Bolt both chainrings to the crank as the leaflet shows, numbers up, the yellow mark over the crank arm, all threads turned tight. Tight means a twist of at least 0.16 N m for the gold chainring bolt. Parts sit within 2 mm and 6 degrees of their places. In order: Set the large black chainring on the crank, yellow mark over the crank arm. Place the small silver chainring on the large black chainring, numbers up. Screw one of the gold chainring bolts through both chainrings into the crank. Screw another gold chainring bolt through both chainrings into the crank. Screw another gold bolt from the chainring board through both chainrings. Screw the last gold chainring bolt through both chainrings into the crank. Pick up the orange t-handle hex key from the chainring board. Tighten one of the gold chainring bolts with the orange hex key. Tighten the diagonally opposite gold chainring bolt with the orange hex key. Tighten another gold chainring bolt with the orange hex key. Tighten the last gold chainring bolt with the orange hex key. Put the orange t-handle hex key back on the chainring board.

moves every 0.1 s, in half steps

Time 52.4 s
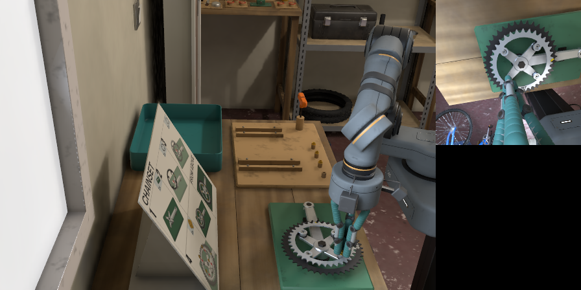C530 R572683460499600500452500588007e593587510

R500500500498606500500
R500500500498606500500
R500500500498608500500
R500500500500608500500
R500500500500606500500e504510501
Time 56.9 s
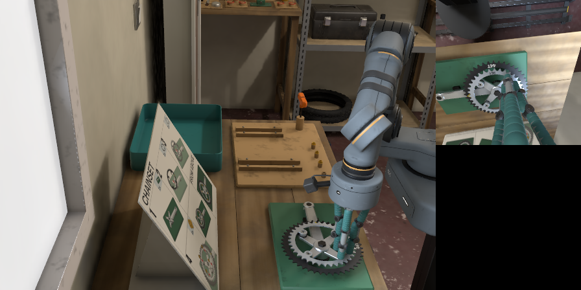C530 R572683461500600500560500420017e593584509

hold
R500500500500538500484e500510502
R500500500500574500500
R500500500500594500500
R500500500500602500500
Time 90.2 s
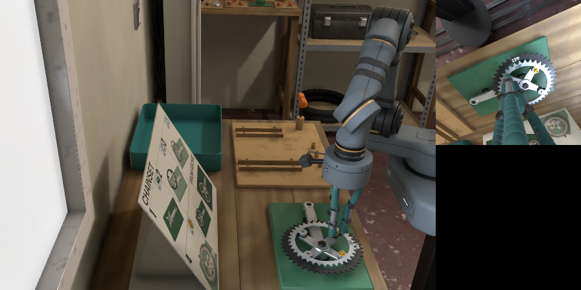C530 R571684479500600501542501409017e596580523

R500500502500450500500
hold
R500500500500498500500
hold
hold
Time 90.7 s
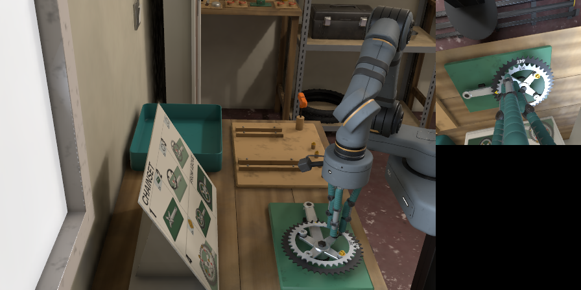C530 R572683479500600501555501417017e596580523

R500500500500536500484
R500500498500574500500
R500500498500594500500
R500500500500602500500
R500500502498606500500
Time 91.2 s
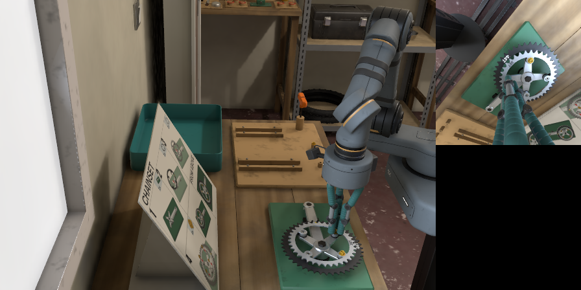C530 R572683479500600501483501401008e596581523

R500500500498606500500
R500500500500608500500
R500500500500608500500
R500500500500606500500
R500500500500606500500
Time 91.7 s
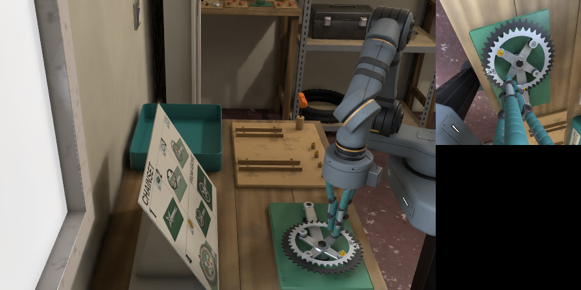C530 R572683479500600501408500462007e596581523

R500500500498608500500e501506506
R500500500498606500500
R500500500498606500500
R500500500498608500500
R500500500498608500500
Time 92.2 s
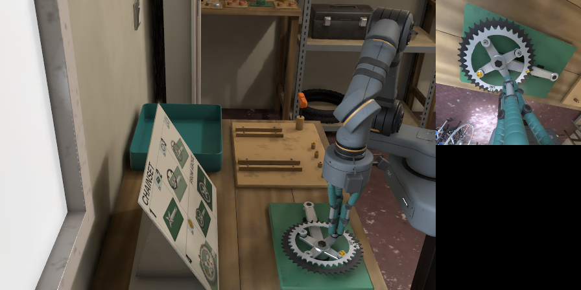C530 R572684479499600500419499558007e596581524

R500500500498606500500
R500500500498606500500
R500500500500602500500
R500500500500578500500
R500500500500550500500
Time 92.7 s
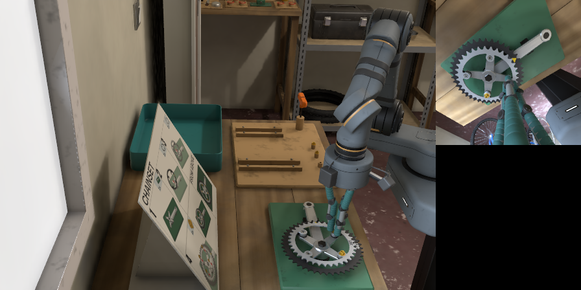C530 R572684479499600501491499600007e596582524

R500500500498538500500e503506505
R500500500498536500500
R500500500500534500500
R500500500500540500500
R500500500500564500500
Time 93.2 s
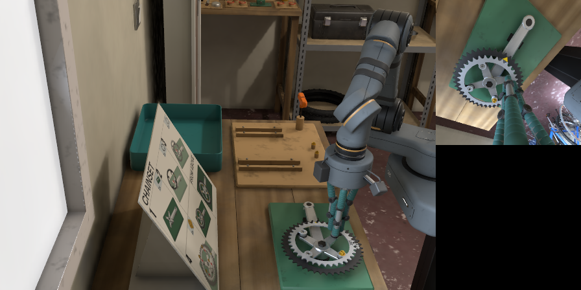C530 R572684479499600500529500596007e597582524

R500500500500590500500
R500500502500604500500
R500500502498608500500
R500500502498608500500
R500500500500606500500e504510501
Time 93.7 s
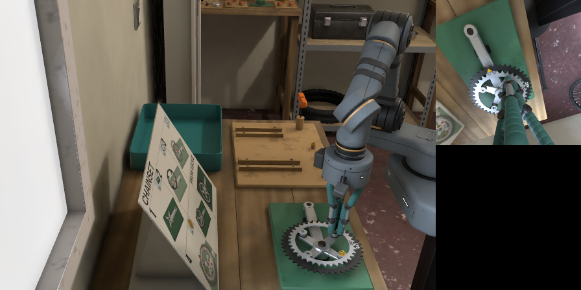C530 R572684479499600500596501529007e597583524

R500500500500606500500
R500500502500606500500
R500500502500598500500
R500500502500584500500
R500500502500550500500
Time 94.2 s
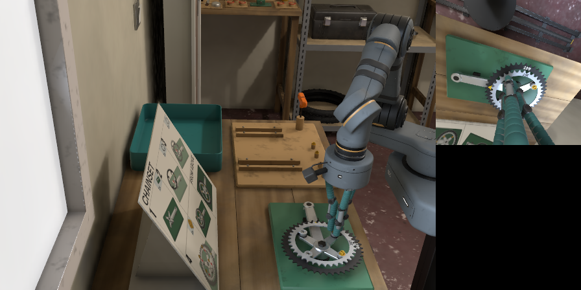C530 R572684479499600501584501446007e597585525

hold
R500500502500502500500
hold
R500500502500500500510
R500500502500498500509
hold
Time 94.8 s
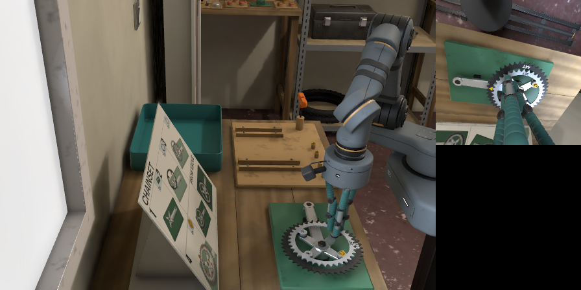C530 R572684479499600501582501443012e597585525

hold
R500498498500500500510
R500484498
R497466504500496502500
R489450526493478513500
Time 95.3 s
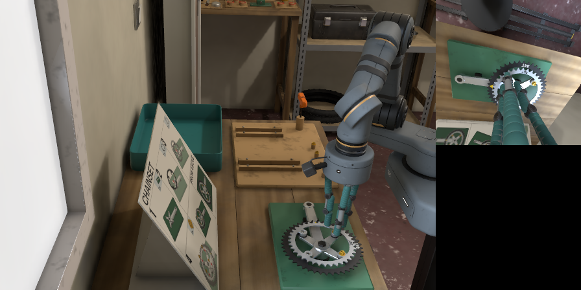C530 R571680479499600501583501444027e598584526

R475442552487460526500
R458454577485448542500
R445470591491442553500
R452484596506442552500
R465490601520448543500
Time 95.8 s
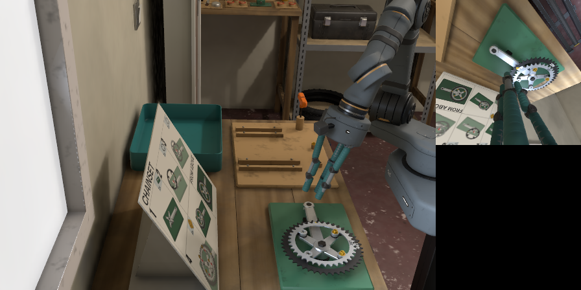C530 R560670500465592485593533487026e616576554

R481496606533452529500
R494498611542454516500
R502500615547456507500
R505500617548458504500e538498526
R507500616549458500500e542498515
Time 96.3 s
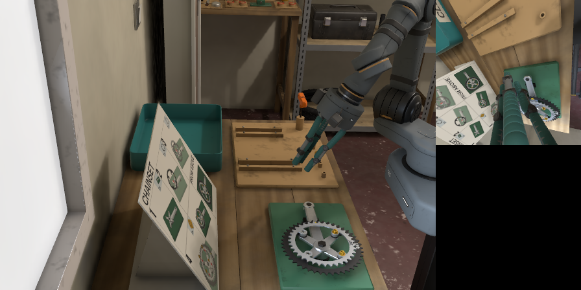C530 R558669530454589499580542542026e629575567

R512500615548458495500e539500510
R514502613545458489500e535502507
R516504611544458484500e532500504
R529506602533458476500e524500503
R539506589525458466500
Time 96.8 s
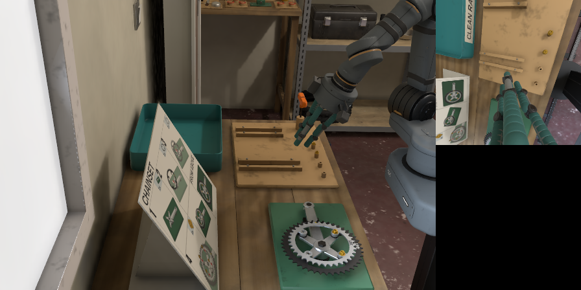C530 R564670560462591516557509582026e639575569

R544510576513458464500
R549518563502460462500
R550520555494462460500
R547534548489460465500
R542556545485456471500
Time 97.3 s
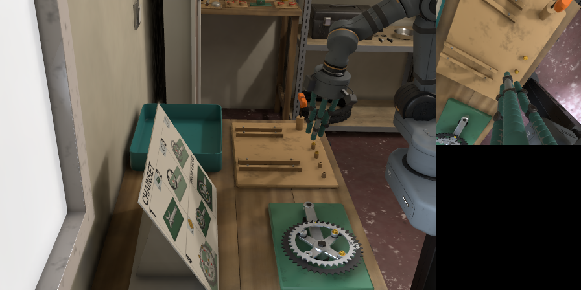C530 R577675577491599506523496597027e635575570

R530560533488466479500
R513548515496480491500
R504528503
R500510498
hold
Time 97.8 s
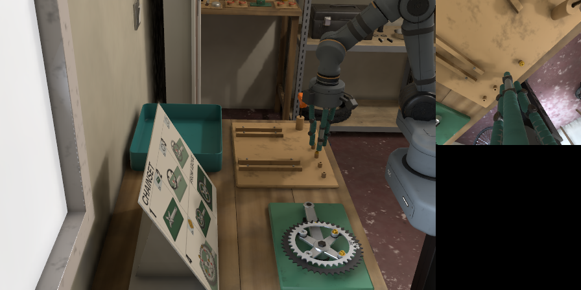C530 R581686581500600500506500600026e627577573

hold
hold
hold
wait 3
R500510500500500500494
R500522498
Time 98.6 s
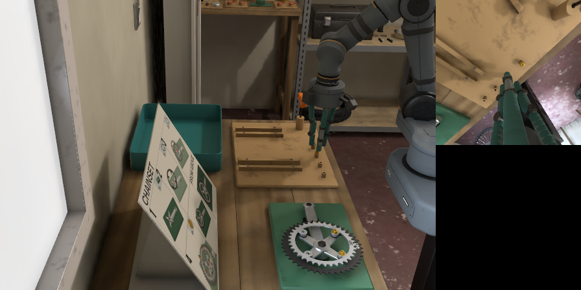C530 R581687581500600500505500600025e627577573

R498526498500500498500
R498522500
R500512500
hold
hold
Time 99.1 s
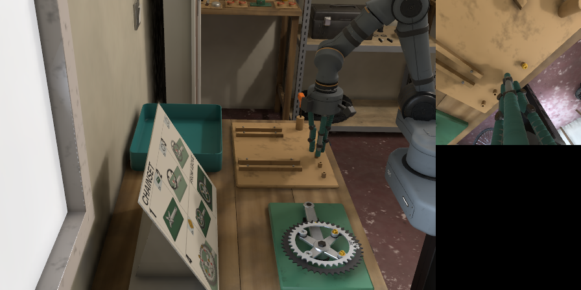C530 R581691581501600500505500600021e623578574

R500500500500500500480
hold
hold
hold
hold
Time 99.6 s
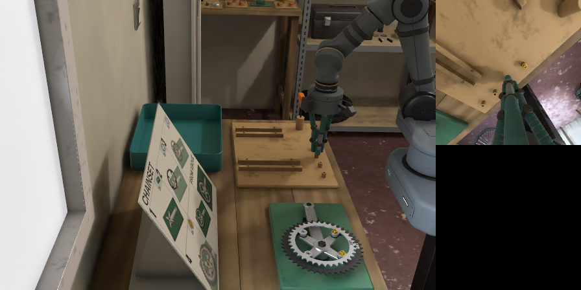C530 R581691581501600500505500600010e623578574

hold
hold
hold
hold
hold
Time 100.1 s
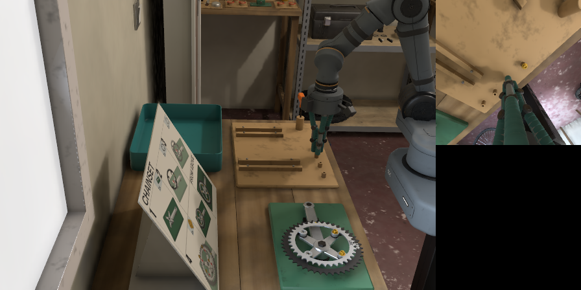C530 R581691581501600500505500600007e623578574

R500482500500498500500
R496462497502494502500
R486440487507476505500
R475424475512454511500
R452430454523438519500
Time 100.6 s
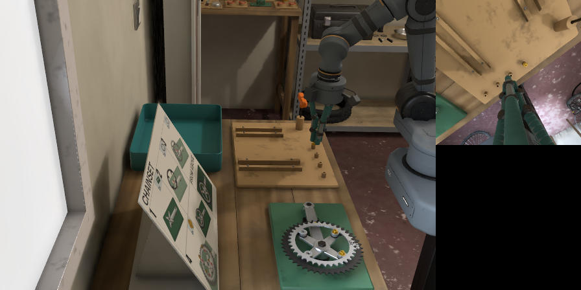C530 R578679578495600505487495599007e632576571

R435448436529430526500
R426466422529426528500
R427478414525426527500
R435486407520428524500
R447492400517428518500
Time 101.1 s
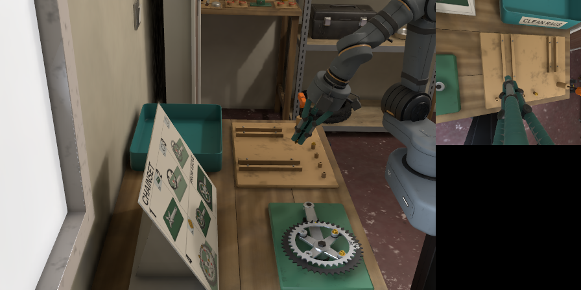C530 R559670558463592515434462565007e634575568

R460496394515428509500
R469500390514428503500
R475500389514428501500
R479500390514426501500
R480500388516424503500
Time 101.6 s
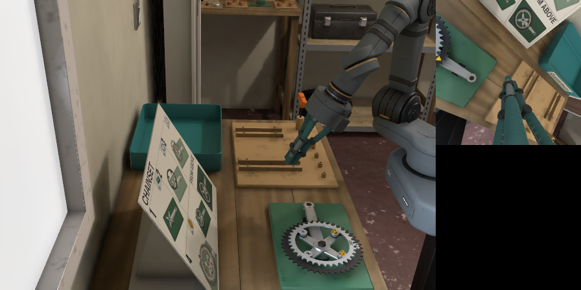C530 R551669528454589499411454503007e623575563

R482500388518426504500
R484500389517426505500
R484500389519424508500
R493500391521420506500
R505500393526418503500
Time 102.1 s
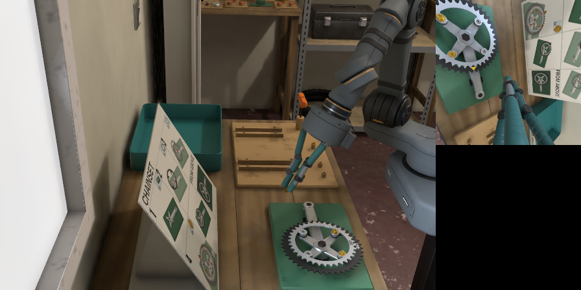C530 R547669497458589482437457436007e610576550

R519502406530418494500
R531504416534420482500
R531510416538418475500
R525516415539418469500
R511526414534426472500
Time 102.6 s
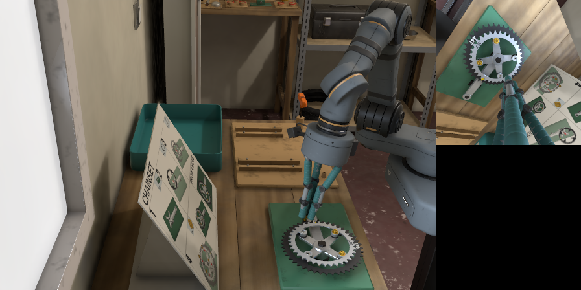C530 R554671473488599491498490400007e594580525

R498536418524436480500
R494540448512456490500
R496536479505478497500
R498522500
hold
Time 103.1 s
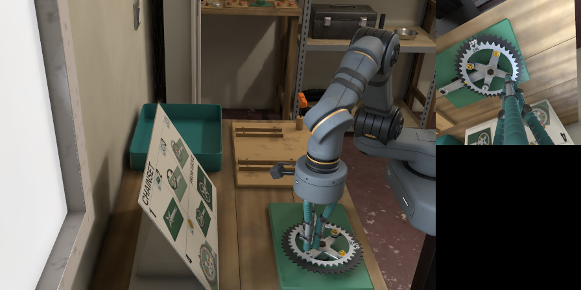C530 R553680461500600501532501405007e584587506

hold
R500500500
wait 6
R500502500
R498504498
R498506498498500500500
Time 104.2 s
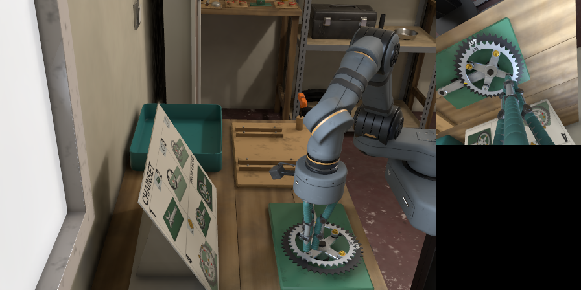C530 R553680461500600501532501405007e584587506

R500506498
R500506500
R500508500
R500510500
R500508500
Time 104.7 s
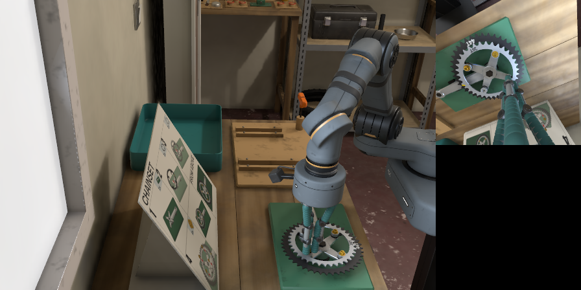C530 R553682460500600500532500405007e583588506

R500506500
hold
R500500500
hold
hold
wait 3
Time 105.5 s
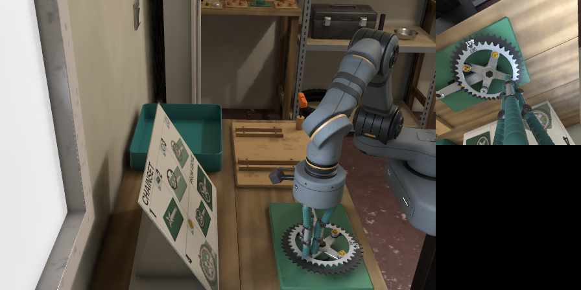C530 R553683460500600500532500405007e583588506

R500500500500534500500
R500500500500572500500
R500500500500592498500
R500500500500598498500
R500500500500602500500
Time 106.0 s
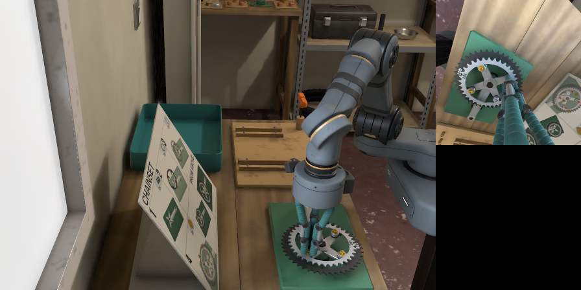C530 R553683460500600501460501408007e583588505

R500500500500604500500
R500500500498604498500
R500500500498604498500
R500500500500604498500
R500500500500604498500
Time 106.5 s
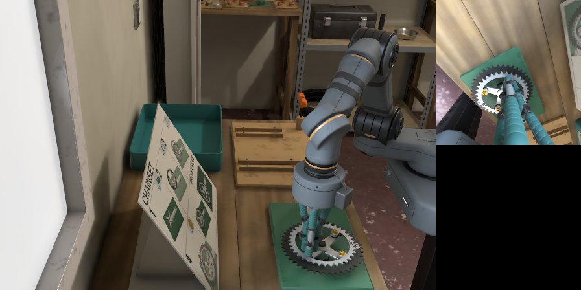C530 R553683460501600500402501482007e583588505

R500500500500604500500
R500500500500604500500e501504504
R500500500500604498500
R500500500498604498500
R500500500498606500500
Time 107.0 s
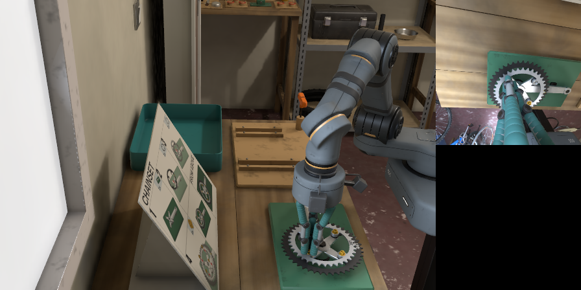C530 R553683460500600500431501572007e583588506

R500500500500606500500
R500500500500604498500
R500500500500604498500
R500500500500604500500
R500500500500604500500
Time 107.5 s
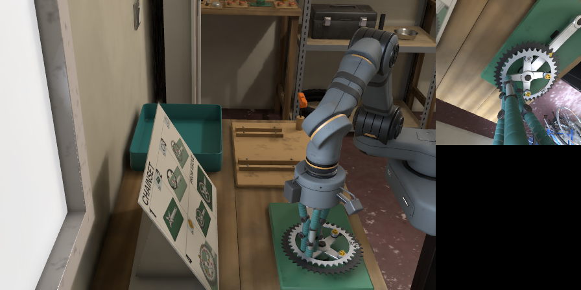C530 R553683460500600500522500598007e583588506

R500500500500604500500e500508502
R500500500500604500500
R500500500498604500500
R500500500498604498500
R500500500500604498500
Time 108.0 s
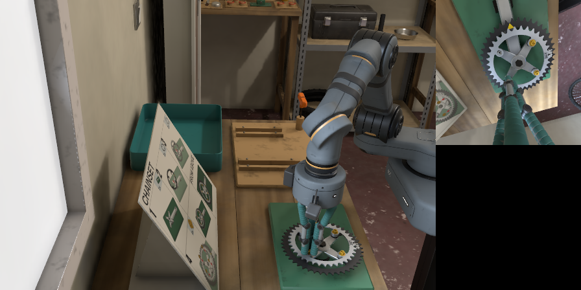C530 R553683460500600500594500535007e583589506

R500500500500604500500
R500500500500604500500
R500500500500604498500
R500500500500596498500
R500500500500578500510
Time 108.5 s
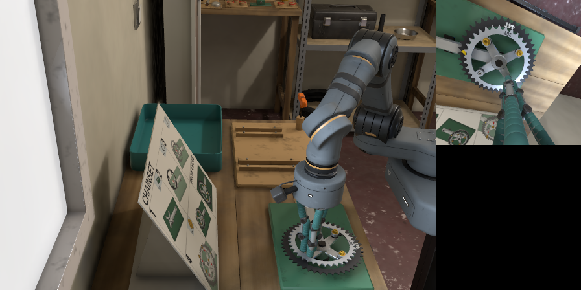C530 R553683460500600500584500446007e583589506

R500500500500514500509
R500500500500448500500
R500502500500412500500
R500500500500398500500
R500500500500394500500
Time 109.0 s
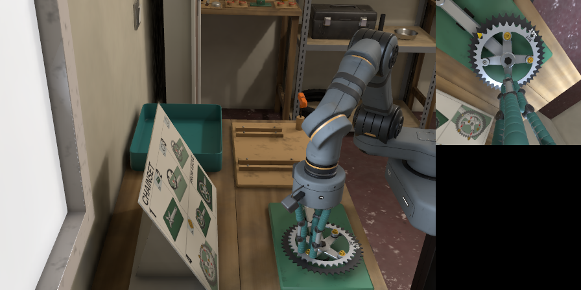C530 R553683460500600500600500502017e583588506

R500500500500394502500
R500500500500394502500
R500498500500394502500
R500500500500394500500
R500500500502394500500e500508502
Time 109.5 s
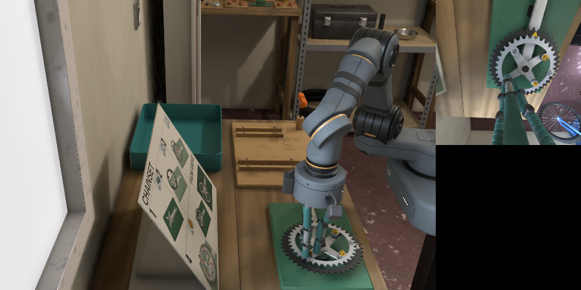C530 R553683460500600500552500585017e584588506

R500500500502394500500
R500500500500394500500
R500500500500394500500
R500500500500394500500
R500500500500392500500
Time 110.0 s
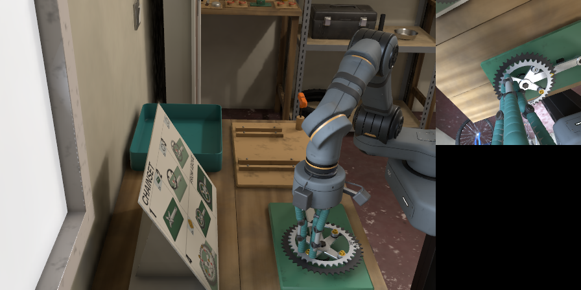C530 R553683460500600500456500590017e583588506

R500500500500394500500
R498500500500394502500
R498500500500394502500
R500500500500394500500
R500500500500394500500
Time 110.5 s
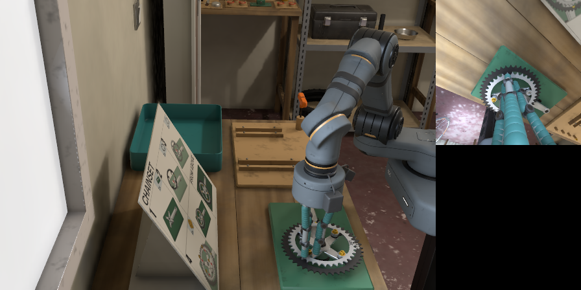C530 R553683460500600500401500511017e583588506

R500500500500394500500
R502500500502394500500
R502500500502394502500
R500500500500394502500
R500500500500394500500
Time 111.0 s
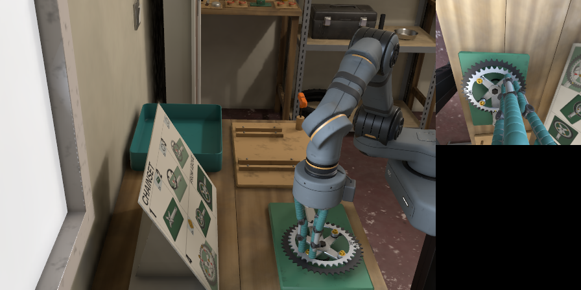C530 R553683460500600500438500422017e583588506

R498500500500394500500
R498500500500394500500
R500500500500396502500
R502500500500402502500
R502500500502416502500
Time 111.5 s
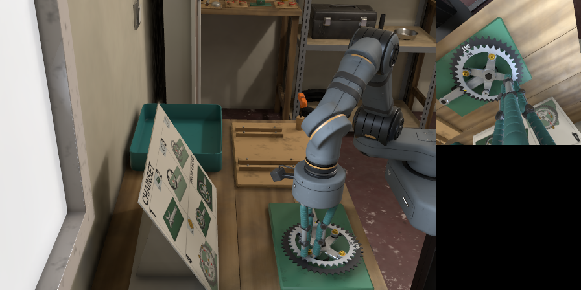C530 R553683460500600500528500404017e583587505

R500500500502450500500
hold
hold
hold
R500500500500536500484e499506504
